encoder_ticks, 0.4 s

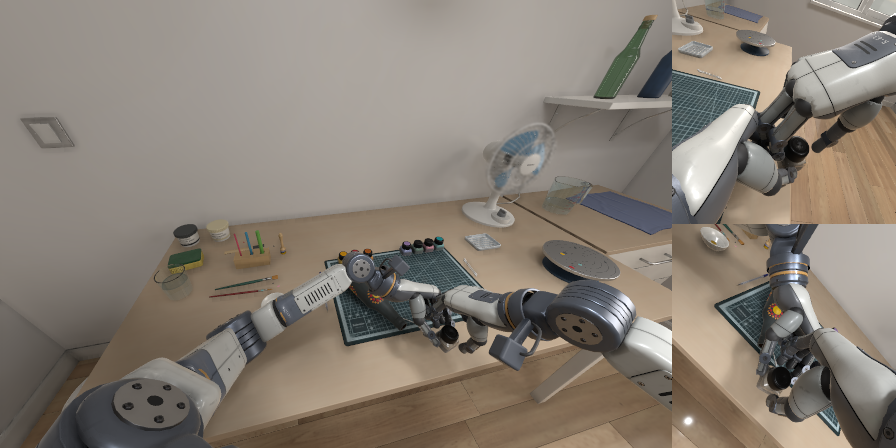R joints 75 38 -74 107 75 -62 7, 440 -9 123, 2 1 -100, 50 86 1, 42, tips 15 19 125, 23 75 125, 6 78 126, -10 40 66, -21 39 60. L joints 33 31 -32 98 81 -62 23, 446 3 101, -33 -71 -63, -91 42 1, 16, tips 11 -26 124, 15 -69 126, 6 -45 62, -11 -43 55, -22 -42 50. Torso joints 482. Camera 114 48 542, 70 45 -56, 54 -84 0
2900,2481,1201,3267,2903,1346,2133,42,15,19,125,23,75,125,6,78,126,-10,40,66,-21,39,60,2418,2404,1690,3159,2970,1348,2312,16,11,-26,124,15,-69,126,6,-45,62,-11,-43,55,-22,-42,50,482

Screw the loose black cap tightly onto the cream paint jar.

2911,2373,1233,2997,3236,1189,1457,43,15,19,125,23,75,125,7,81,127,-10,40,66,-21,39,60,2420,2403,1689,3159,2970,1348,2310,1,19,-67,106,23,-23,104,6,-45,63,-11,-44,55,-21,-41,51,482
